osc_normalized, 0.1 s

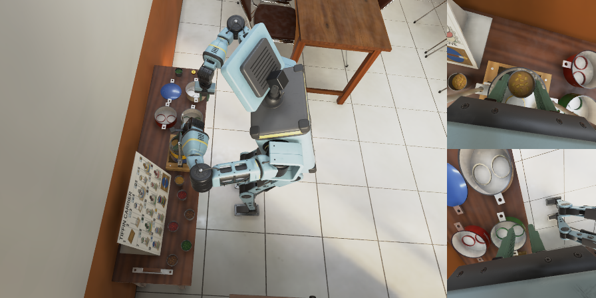R 400 -251 149, 0 0 -100, -100 1 0, 28. L 528 42 129, 47 1 -88, 0 -100 -1, 51. Base. Camera 383 841 1586, -7 -47 -88, -99 -4 10

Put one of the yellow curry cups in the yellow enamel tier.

[0.000, 0.000, 0.000, 0.000, 0.000, 0.000, 0.49, 0.002, -0.001, -0.049, 0.000, 0.000, 0.000, 0.17, 0.000, 0.000, 0.000]
